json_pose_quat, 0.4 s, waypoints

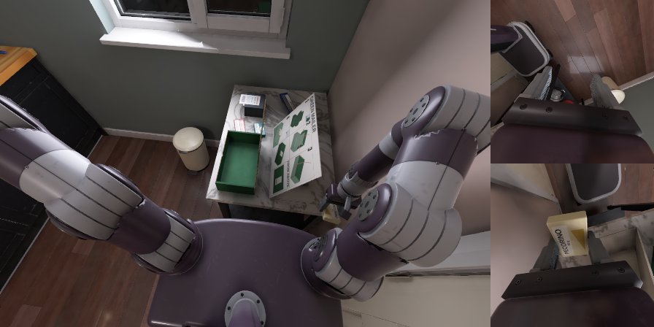R 265 -281 934, -15 6 -99, 13 99 4, 55. L 174 471 958, -4 4 -100, 67 74 1, 75. Base. Camera 10 3 1642, 50 6 -86, 12 -99 0
{"right": {"position": [0.265, -0.281, 0.934], "rotation": [0.075, -0.065, -0.995, -0.027], "gripper": 0.055}, "left": {"position": [0.174, 0.471, 0.958], "rotation": [0.025, -0.361, -0.932, -0.013], "gripper": 0.075}, "base": [0.000, 0.000, 0.000]}

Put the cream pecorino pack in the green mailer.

{"right": {"position": [0.264, -0.279, 0.936], "rotation": [0.075, -0.065, -0.995, -0.026], "gripper": 0.045}, "left": {"position": [0.173, 0.473, 0.957], "rotation": [0.025, -0.361, -0.932, -0.012]}, "base": [-0.017, 0.075, -0.132]}
